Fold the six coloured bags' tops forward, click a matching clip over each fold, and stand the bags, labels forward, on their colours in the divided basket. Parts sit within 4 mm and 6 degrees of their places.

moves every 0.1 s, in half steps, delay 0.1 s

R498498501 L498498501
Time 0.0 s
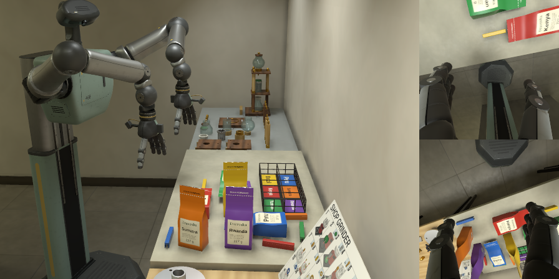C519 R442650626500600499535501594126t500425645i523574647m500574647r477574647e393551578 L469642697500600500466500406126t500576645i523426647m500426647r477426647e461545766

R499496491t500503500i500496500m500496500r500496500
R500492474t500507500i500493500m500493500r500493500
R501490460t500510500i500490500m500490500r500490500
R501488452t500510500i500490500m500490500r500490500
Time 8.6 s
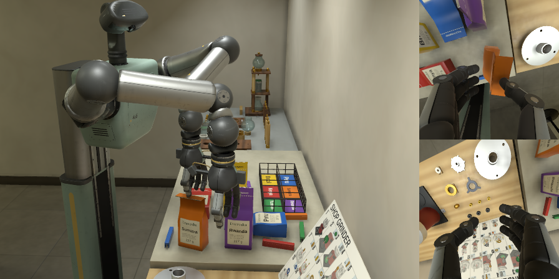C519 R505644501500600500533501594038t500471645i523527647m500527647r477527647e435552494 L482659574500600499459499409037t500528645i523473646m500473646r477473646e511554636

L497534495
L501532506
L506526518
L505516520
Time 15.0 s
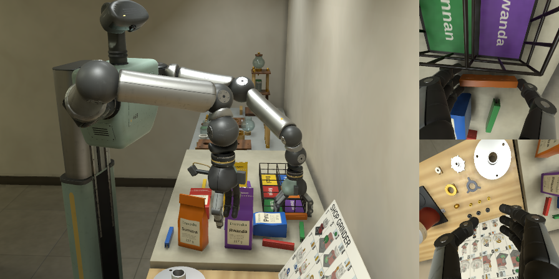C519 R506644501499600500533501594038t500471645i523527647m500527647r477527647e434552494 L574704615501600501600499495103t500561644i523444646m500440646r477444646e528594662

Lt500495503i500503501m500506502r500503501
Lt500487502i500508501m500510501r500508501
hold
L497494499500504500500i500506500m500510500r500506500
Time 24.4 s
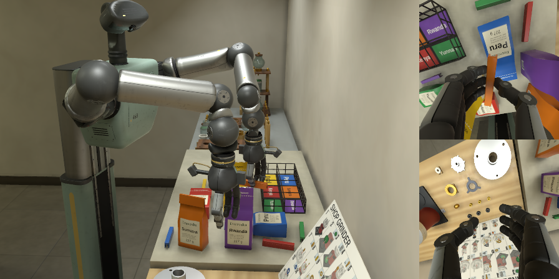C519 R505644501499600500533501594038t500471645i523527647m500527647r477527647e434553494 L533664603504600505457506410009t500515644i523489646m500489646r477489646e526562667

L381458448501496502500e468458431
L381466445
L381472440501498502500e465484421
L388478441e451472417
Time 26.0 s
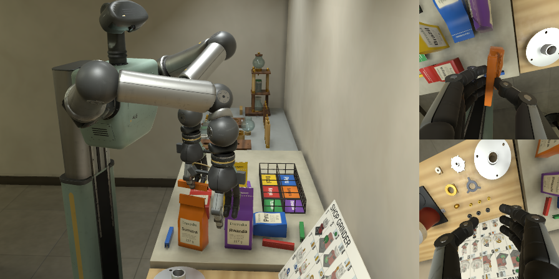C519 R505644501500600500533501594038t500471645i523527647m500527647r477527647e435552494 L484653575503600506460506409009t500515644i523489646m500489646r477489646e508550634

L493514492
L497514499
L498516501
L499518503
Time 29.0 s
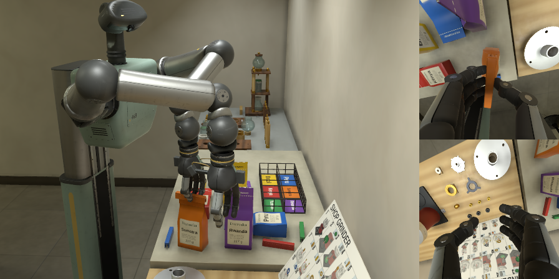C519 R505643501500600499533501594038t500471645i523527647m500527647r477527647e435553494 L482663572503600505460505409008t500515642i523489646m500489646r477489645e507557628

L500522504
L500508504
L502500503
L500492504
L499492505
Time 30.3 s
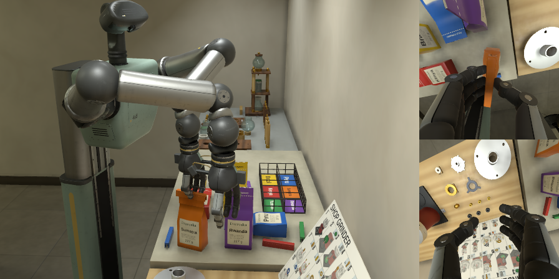C519 R506643501499600500533501594038t500471645i523527647m500527647r477527647e435552494 L483660572503600505460506409008t500515643i523489646m500489646r477489646e507555630

L497490502
L498492501
hold
hold
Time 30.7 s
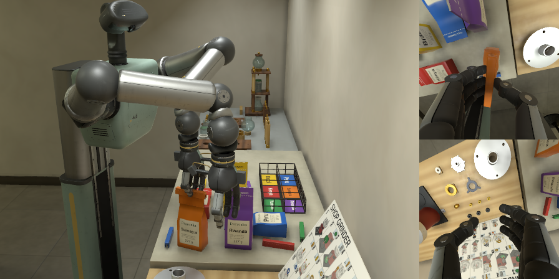C519 R506643501499600500533501594038t500471645i523527647m500527647r477527647e435552494 L482658572503600505460506409008t500515643i523489646m500489646r477489646e507554630

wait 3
L499502503
Li500522489r500522489
L499500503
hold
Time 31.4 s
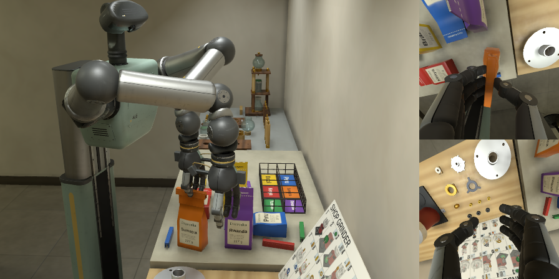C519 R506644501499600500533501594038t500471645i523527647m500527647r477527647e435552494 L483659572503600505460506409008t500515643i523489646m500489646r477489646e507554630

hold
L499488503
L500478504
L504474514503500498500
L508476525507500496500
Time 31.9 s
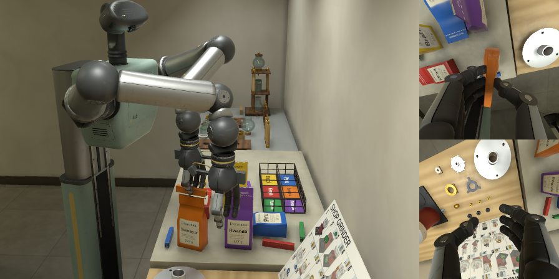C519 R506644501499600500533501594038t500471645i523527647m500527647r477527647e435552494 L483656572503600505460506409008t500515643i523489646m500489646r477489646e507553631

L512484535511500496500
L514492538513500495500
L509496527
hold
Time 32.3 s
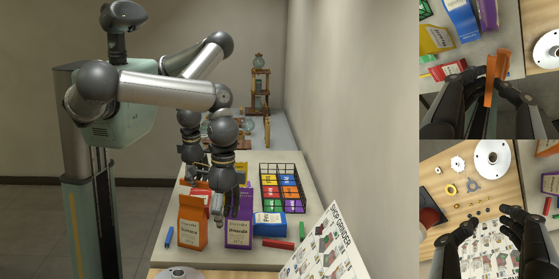C519 R506644501499600500533501594038t500471645i523527647m500527647r477527647e435552494 L486653579507599513460515410008t500515643i523489646m500489646r477489646e506549632

hold
hold
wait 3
L494502490
L486506476499502498500
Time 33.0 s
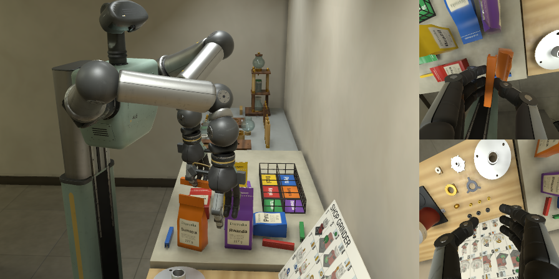C519 R506644501499600500533501594038t500471645i523527647m500527647r477527647e435552494 L486653579507599513460515410008t500515643i523489646m500489646r477489646e506549632

L482510469
L484510470499502498500
L489512481
L493514492497500499500
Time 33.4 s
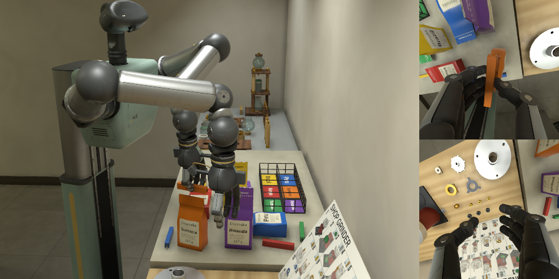C519 R505644501499600500533501594038t500471645i523527647m500527647r477527647e435552494 L483655573508599513459515410008t500515643i523489646m500489646r477489646e502551626

L497514499
L499516503
L499518503
L498520501
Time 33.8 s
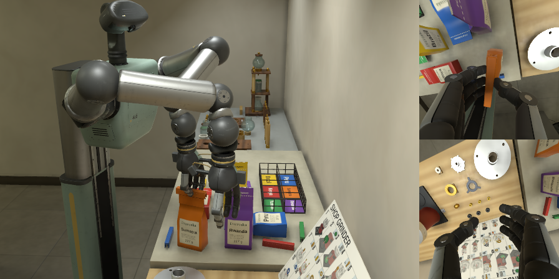C519 R506644501499600500533501594038t500471645i523527647m500527647r477527647e435552494 L483659572508599512459514410008t500515643i523489646m500489646r477489646e502553625

L498522501
L498522504
L498516504
L499518503
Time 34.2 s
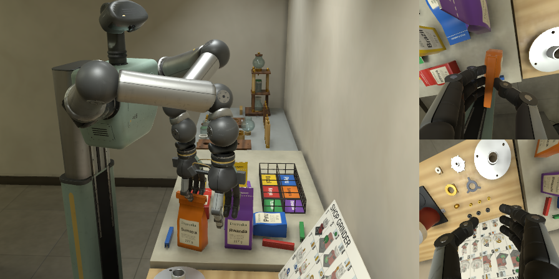C519 R505643501500600500533501594038t500471645i523527647m500527647r477527647e435552494 L483662571508599512459514410008t500515642i523489646m500489646r477489646e502556623

hold
hold
L501476509499486498500
L506434518495468496500e503456528
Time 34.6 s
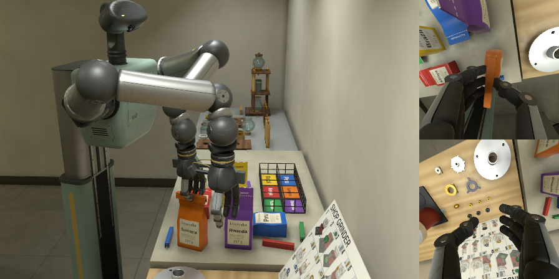C519 R505644501500600500533501594038t500471645i523527647m500527647r477527647e435553494 L483662571508599512459514410008t500514642i523489646m500489646r477489646e502556623

L514406536491446493500e507426554
L523398558490428492500e508418572
L530408570490418492500e511428584
L538420573490414492500e505434587
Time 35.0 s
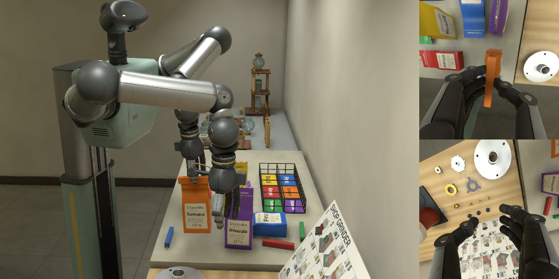C519 R506644501499600500533500594038t500471645i523527647m500527647r477527647e435552494 L486646578509599510496510401008t500515643i523489646m500489646r477489646e504543635

L548424569490410492500e506446589
L554430563490408492500e500450586
L558436559490406492500e500462582
L563438551488404491500e493466574
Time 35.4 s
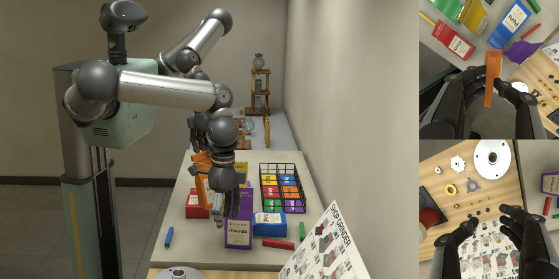C519 R506644501499600500533501594038t500471645i523527647m500527647r477527647e435552494 L496630592509599508558502418008t500515643i523489646m500489646r477489646e505530655

L568444541488404491500e491474559
L574450530489404493500e486476543
L580456525487404494500e489484532
L582464521487404494500e500496523
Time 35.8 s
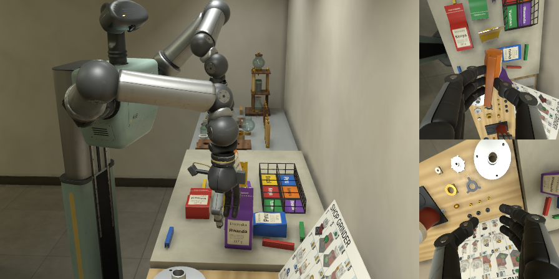C519 R505643501499600500533501594038t500471645i523527647m500527647r477527647e435552494 L511618601509599506597492477008t500515643i523489646m500489646r477489646e504524669

L584474524487404494500e500498516
L587482530487402494500e505502516
L584492536487402494500e517516520
L579502546488404495500e527528526
